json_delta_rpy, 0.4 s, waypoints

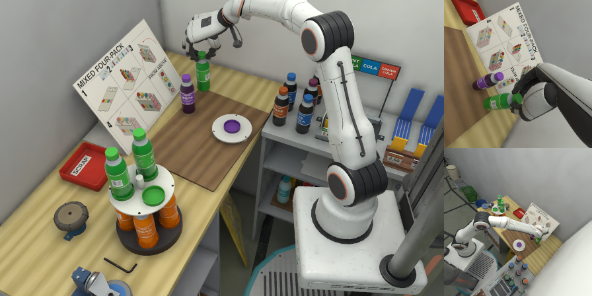R 503 -602 220, 4 -35 -94, 100 3 3, 21, tips 22 46 176, 34 89 177, 9 88 178, -14 61 80, -31 59 72. Camera 360 670 1125, 4 -67 -74, -100 -6 0

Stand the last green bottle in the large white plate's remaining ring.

{"arm": {"position": {"x": 4.1, "y": 26.0, "z": 124.8}, "rotation": {"roll": -0.1, "pitch": 0.2, "yaw": 4.6}, "grip": 0.05, "thumb": {"thumb_x": 1.2, "thumb_y": 24.0, "thumb_z": -8.0}, "index": {"index_x": -1.7, "index_y": -11.4, "index_z": -3.7}, "middle": {"middle_x": -0.5, "middle_y": -11.6, "middle_z": -5.1}, "ring": {"ring_x": -0.1, "ring_y": 0.7, "ring_z": -0.4}, "little": {"little_x": 0.6, "little_y": -0.1, "little_z": -0.1}}}
